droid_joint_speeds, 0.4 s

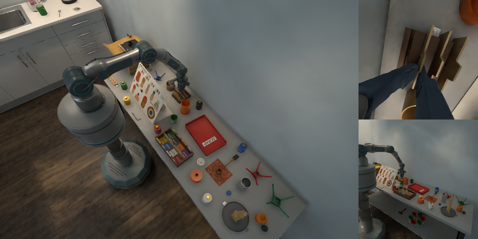R joints 23 82 58 0 38 -93, 659 -263 861, 1 -1 -100, -94 33 -1, 3. Torso joints 438. Base. Camera -246 -814 2090, 45 28 -85, 55 -84 2

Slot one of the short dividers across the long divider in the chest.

[0.04, -0.39, 0.34, -0.03, 0.05, 0.22, 1.00, 0.000, 0.000, 0.000, 0.000]
